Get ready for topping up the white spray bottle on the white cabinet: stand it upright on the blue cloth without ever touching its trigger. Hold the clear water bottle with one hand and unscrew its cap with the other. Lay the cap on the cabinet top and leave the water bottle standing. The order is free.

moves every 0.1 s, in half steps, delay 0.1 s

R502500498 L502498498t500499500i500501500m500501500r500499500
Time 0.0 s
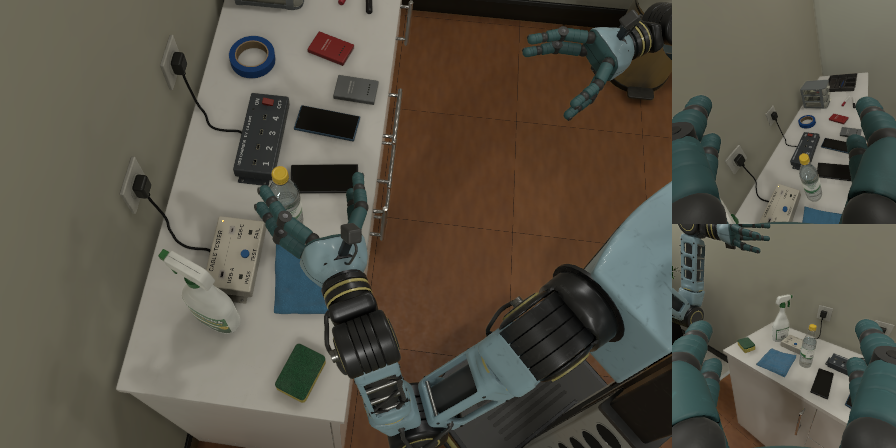C565 R584725421409507459459491591112t519434631i519566631m481566631r481434631e690766416 L486702355469507595592527528112t519566631i519434631m481434631r481566631e523771292

L502504500498500498500t500495500i500505500m500505500r500495500
L500514502494500496500t500495500i500505500m500505500r500495500
L498534510484498491500t500498500i500502500m500502500r500498500
L495558516474498487500t500490502i500516503m500516503r500484503
L493580524467496483500t500498501i500503501m500503501r500497501
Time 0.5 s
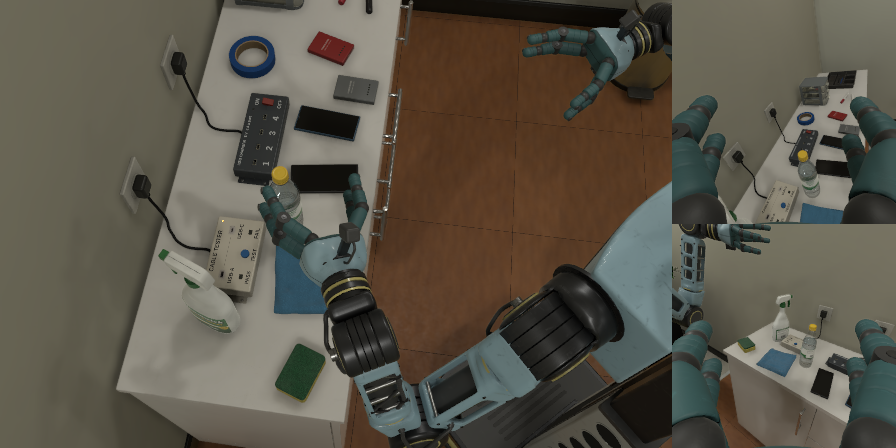C565 R584725421409507459459491591112t519434631i519566631m481566631r481434631e690766416 L486704356469510595593526528107t519561631i519438631m481438631r481562631e524771291

L491598530461496479500t500489502i500516503m500516503r500484503
L491610534457496476500t500504499i500494498m500494498r500506498
L489622536455494474500t500504498
L489628538459494475500
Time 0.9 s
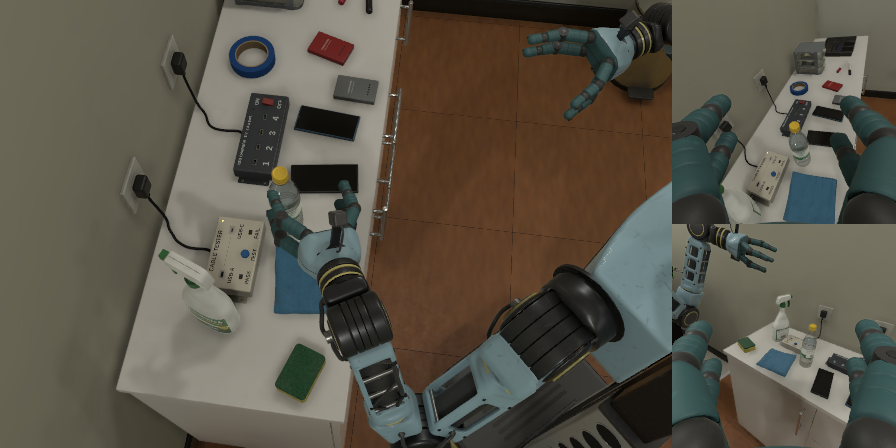C565 R584725421409507459459491591112t519434631i519566631m481566631r481434631e690766416 L485717360469529591594522525089t519554633i519449634m481449634r481551634e525770287

L487634540463492477500
L487638540469492481500
L489640542477492483500
L489642540484492487500
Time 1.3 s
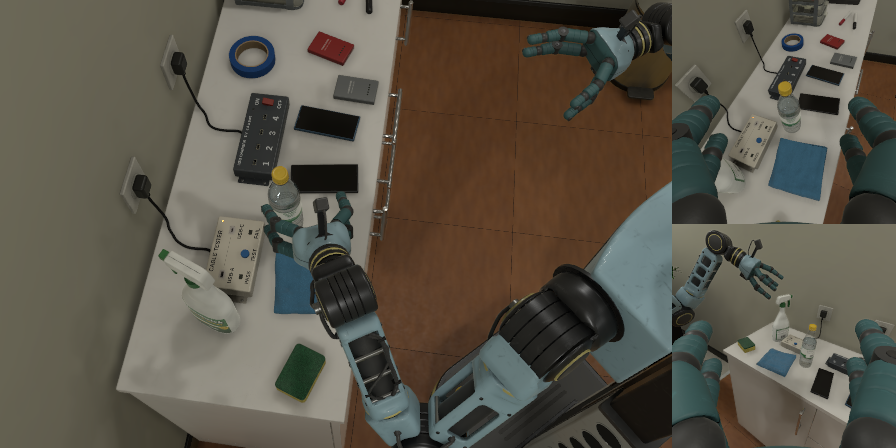C565 R584725421409507460459491591112t519434631i519566631m481566631r481434631e690766416 L482741367472555579596513525103t519560631i519440631m481440631r481560631e526769283

L489642540494492490500
L487642540504492492500
L487642540512492496500
L487642540520492499500
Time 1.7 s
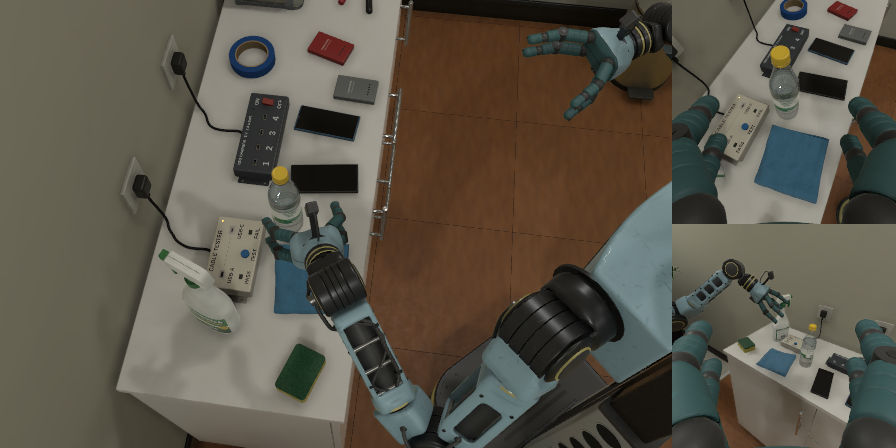C565 R584725421409507460459491591112t519434631i519566631m481566631r481434631e690766416 L479765374473561574596508528104t519560631i519440631m481440631r481560631e534774282

L489644540526492501500e580534511
L489640538532492503500
L489634536534494505500
L491612528530494505500
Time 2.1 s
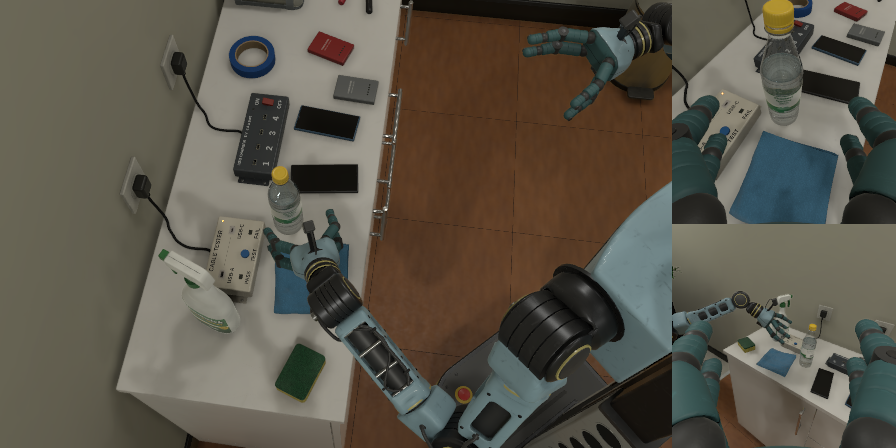C565 R584725421409507460459491591112t519434631i519566631m481566631r481434631e690766416 L477788381471552581595503532104t519560631i519440631m481440631r481560631e546779284

L491584520524494503500
L494550512516496503500
R502498498
hold
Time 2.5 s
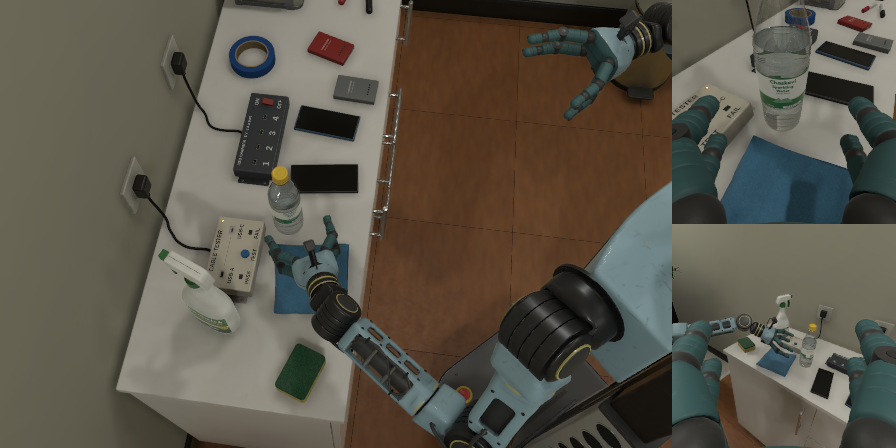C565 R584725421409507460459491591112t519434631i519566631m481566631r481434631e690766416 L476803385468540586594500534104t519560631i519440631m481440631r481560631e551782287

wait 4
L502498498
hold
hold
hold
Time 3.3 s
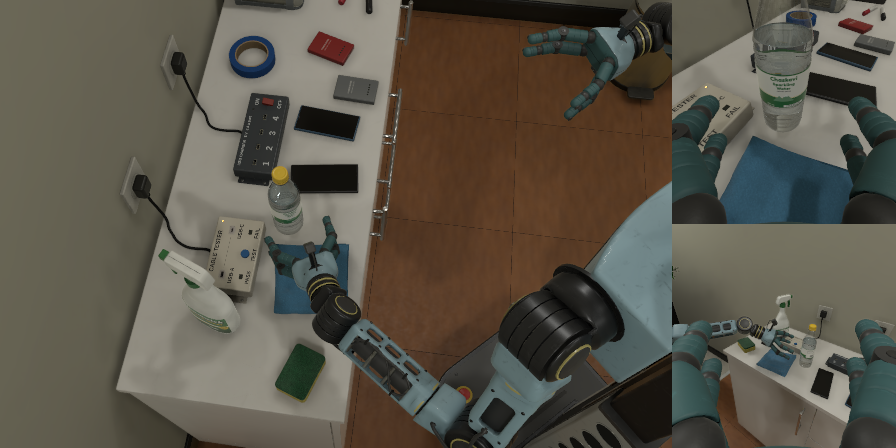C565 R584725421409507459459491591112t519434631i519566631m481566631r481434631e690766416 L475804385467537587594500535104t519560631i519440631m481440631r481560631e551782287

R498500498498500496500t500507500i500493500m500493500r500507500 L498500508t500494500i500505500m500505500r500495500
R494502498496502492500t500512500i500488500m500488500r500512500 L493504522
R486506496495502482500t500511500i500489500m500489500r500511500 L482510545t500495500i500505500m500505500r500495500
R478510493491502474500t500511499i500489499m500489499r500511499 L474516565t500495500i500504500m500504500r500495500
R470514491487504464500t500511500i500489500m500489500r500511500 L469520579t500494500i500504500m500504500r500495500
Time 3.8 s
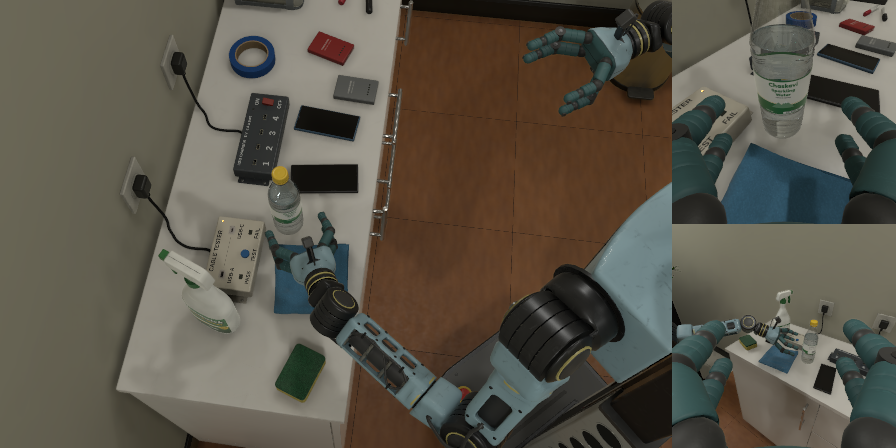C565 R583726420409510460459494591095t519445631i519556632m481556632r481444632e690765418 L474805388468537587594500535093t519554631i519445631m481445631r481555631e549782290

R466516493485506459500t500511500i500489500m500489500r500511500 L469520583t500494500i500504500m500504500r500495500
R464516493486510455500t500512500i500488500m500488500r500512500 L476516569t500494500i500505500m500505500r500495500
R464516491486510455500t500512500i500489500m500489500r500511500 L482510549t500494500i500505500m500505500r500495500
R464516491486512455500t500512500i500489500m500489500r500511500 L491504526t500494500i500505500m500505500r500495500
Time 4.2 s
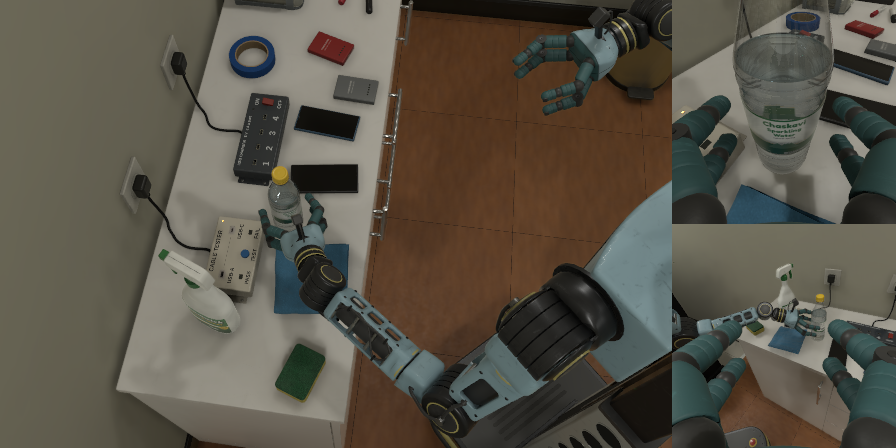C565 R576729419412529461463512592065t519461631i519542631m481542631r481458631e687757426 L469809402468537587594500535080t519546631i519450631m481450631r481549631e543783301

R464516491486514455500t500505500i500489500m500489500r500511500 Lt500494500i500505500m500505500r500495500
R464516491486516455500t500505500i500495500m500495500r500505500 L500500502t500495500i500505500m500505500r500495500
R462516491488518456500i500495500m500495500r500505500 Lt500495500i500505500m500505500r500495500
R462516491487518458500t500504499i500495499m500495499r500505499 Lt500495500i500505500m500505500r500495500
